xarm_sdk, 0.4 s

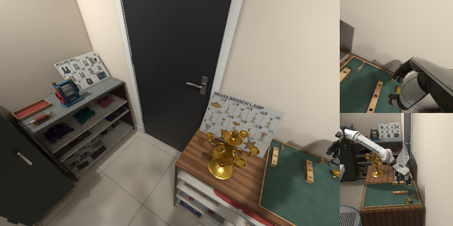R 781 -275 935, -1 2 -100, 98 -20 -2, 51, tips 21 30 177, 34 103 178, 9 102 178, -14 57 94, -31 56 84. Base. Camera 13 200 1591, 63 40 -67, 53 -85 0
arm.set_servo_cartesian([781.3, -274.6, 934.6, -179.1, -0.8, 78.2])
arm.set_gripper_position(317)
arm.move_thumb(21.0, 30.3, 176.8)
arm.move_index(33.8, 102.5, 178.3)
arm.move_middle(8.6, 102.3, 177.8)
arm.move_ring(-13.8, 57.2, 94.0)
arm.move_little(-30.6, 55.9, 84.3)
base.move(0.0, 0.0, 0.0)

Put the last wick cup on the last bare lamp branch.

arm.set_servo_cartesian([807.8, -345.0, 888.4, -179.9, -0.4, 72.8])
arm.set_gripper_position(315)
arm.move_thumb(21.1, 30.5, 176.0)
arm.move_index(33.7, 102.4, 177.6)
arm.move_middle(8.6, 102.4, 177.7)
arm.move_ring(-13.9, 57.2, 94.2)
arm.move_little(-30.1, 55.5, 83.5)
